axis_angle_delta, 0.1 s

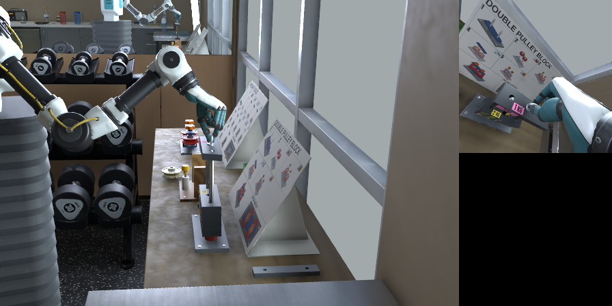R 537 -447 277, -6 -16 -98, 94 -35 1, 0, tips 15 45 123, 17 50 124, 6 45 63, -10 43 56, -22 42 51. Base. Camera 79 -1732 661, 35 89 -30, 93 -36 2

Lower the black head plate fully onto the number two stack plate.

position: -0.1 -0.1 0.3; rotation: 0.31 0.95 0.07 0.4; gripper: 0.0; thumb: 0.4 2.8 -1.5; index: 0.5 -2.5 -1.5; middle: 0.0 0.0 0.0; ring: 0.0 0.0 0.0; little: 0.0 0.0 0.0
base: 0.0 0.0 0.0
